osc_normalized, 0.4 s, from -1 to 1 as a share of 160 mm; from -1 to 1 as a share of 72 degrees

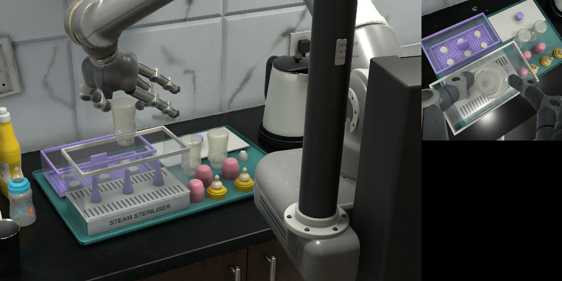R 581 324 273, 53 -24 -82, -32 -94 8, 51, tips 0 -39 176, 30 112 167, 0 35 178, -30 111 167. Base. Camera -810 524 874, 86 -25 -44, -27 -96 1

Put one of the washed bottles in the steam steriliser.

[-0.005, 0.001, -0.405, 0.001, -0.006, 0.000, 0.52, 0.000, 0.000, 0.000, 0.000, 0.000, 0.000, 0.000, 0.000, 0.000, 0.000, 0.000, 0.000, 0.000, 0.000, 0.000]
